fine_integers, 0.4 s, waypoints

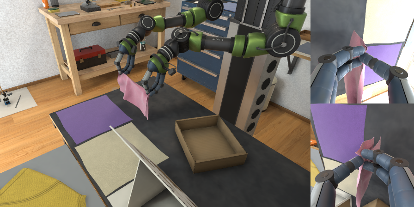R 485 -211 149, 39 11 -92, -88 -25 -40, 0, tips 0 -6 142, 12 7 144, -12 7 144. L 461 -4 149, 40 5 -92, 91 10 40, 0, tips 0 4 141, 12 -4 144, -12 -6 144. Base. Camera 826 645 617, -43 -70 -58, -86 51 1
48521,-21091,14864,-22215,16860,-3528,0,0,-618,14191,1151,703,14409,-1152,693,14379,46069,-366,14906,18902,21125,4491,0,0,391,14126,1152,-437,14399,-1151,-574,14437,0,0,0

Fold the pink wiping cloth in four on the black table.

50784,-20814,15264,-21740,16494,-4117,59,0,1499,12840,1151,-914,13515,-1152,-1055,13502,48332,-89,15306,18516,20693,5135,0,0,-1548,12872,1151,1180,13509,-1152,1164,13512,10,-12,-1
